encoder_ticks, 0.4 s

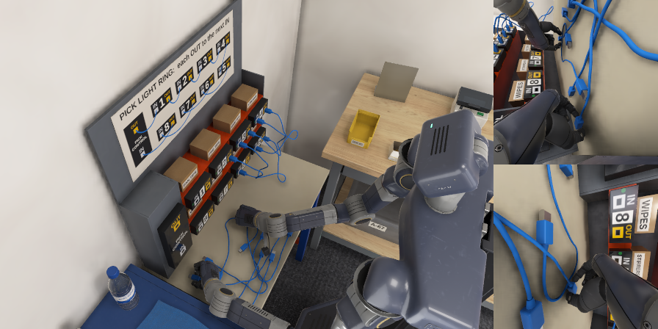R joints -2 22 -40 70 -36 -65 18, 561 -98 14, 24 -62 -75, 93 36 0, 12, tips 15 28 125, 15 65 125, 6 44 74, -10 40 66, -21 39 59. L joints 48 24 -54 71 61 -42 -113, 601 205 12, 69 15 -70, -21 98 0, 13, tips 14 -27 124, 15 -66 125, 6 -43 74, -10 -40 66, -22 -39 59. Torso joints 654. Base. Camera 194 637 1280, 30 -58 -76, -89 -46 1
2021,2303,1588,2849,1639,1305,2248,12,15,28,125,15,65,125,6,44,74,-10,40,66,-21,39,59,2596,2316,1435,2852,2740,1568,768,13,14,-27,124,15,-66,125,6,-43,74,-10,-40,66,-22,-39,59,654,0,0,2048

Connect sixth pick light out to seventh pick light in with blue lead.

2021,2303,1588,2850,1640,1303,2246,1,15,36,125,16,59,125,6,43,74,-10,40,66,-21,39,60,2595,2316,1436,2849,2743,1569,766,5,15,-33,124,15,-62,125,6,-43,74,-10,-41,66,-21,-39,59,654,0,0,2048
